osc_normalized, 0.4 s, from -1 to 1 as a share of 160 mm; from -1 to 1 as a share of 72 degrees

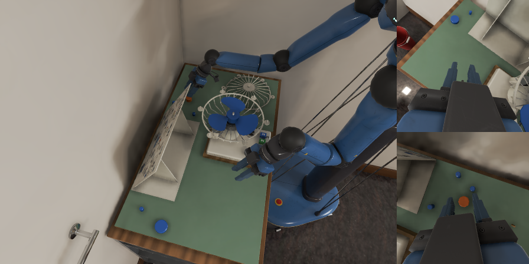R 728 -79 887, 46 26 -85, 50 -87 1, 44. L 410 385 1027, 57 29 -77, 45 -89 0, 28. Base. Camera 453 770 1806, 14 -55 -82, -97 -26 0

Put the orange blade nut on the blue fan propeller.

[0.004, 0.001, -0.048, 0.000, 0.000, 0.000, 0.07, 0.000, 0.000, 0.000, 0.000, 0.000, 0.000, 0.41, 0.000, 0.000, 0.000]
